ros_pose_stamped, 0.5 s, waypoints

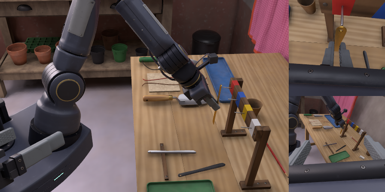R 393 -77 427, -14 97 -21, 91 21 35, 110. L 406 513 152, 45 45 -77, 70 -71 0, 10. Camera 760 -226 773, -53 60 -60, 75 66 0
right_pose: {position: {x: 0.3934, y: -0.0772, z: 0.4265}, orientation: {x: -0.395, y: -0.671, z: -0.490, w: 0.392}}
right_gripper: {position: 0.1100}
left_pose: {position: {x: 0.4059, y: 0.5134, z: 0.1525}, orientation: {x: -0.869, y: -0.358, z: -0.315, w: 0.131}}
left_gripper: {position: 0.0101}

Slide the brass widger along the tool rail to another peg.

right_pose: {position: {x: 0.3928, y: -0.0774, z: 0.4267}, orientation: {x: -0.395, y: -0.671, z: -0.490, w: 0.391}}
left_pose: {position: {x: 0.4108, y: 0.5174, z: 0.1522}, orientation: {x: -0.868, y: -0.358, z: -0.317, w: 0.132}}
left_gripper: {position: 0.0003}
